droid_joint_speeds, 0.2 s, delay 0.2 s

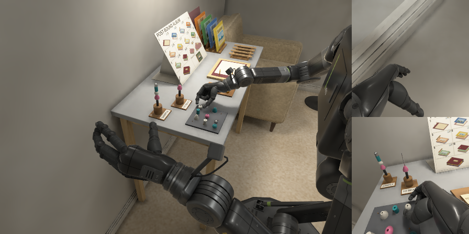R joints 15 45 -32 110 26 -41 83, 492 -175 33, 26 67 -70, 93 -37 0, 15, tips 15 26 124, 15 68 125, 6 43 74, -10 40 66, -21 39 60. L joints -3 35 24 125 45 -23 75, 474 362 336, 76 -65 5, -60 -73 -32, 96, tips 15 12 123, 21 -106 124, 4 -106 125, -13 -107 122, -28 -104 102. Torso joints 317. Base. Camera 221 640 662, 34 -69 -64, -90 -43 -2

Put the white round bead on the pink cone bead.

[-0.01, -0.04, -0.02, -0.06, -0.03, 0.04, -0.02, 0.84, 0.000, 0.000, 0.000, 0.000, 0.000, 0.000, 0.000, 0.000, 0.000, 0.000, 0.000, 0.000, 0.000, 0.000, 0.000, 0.00, 0.00, 0.00, 0.00, 0.00, 0.00, 0.00, 0.00, 0.000, 0.000, 0.000, 0.000, 0.000, 0.000, 0.000, 0.000, 0.000, 0.000, 0.000, 0.000, 0.000, 0.000, 0.000, 0.000, 0.000, 0.000, 0.00]
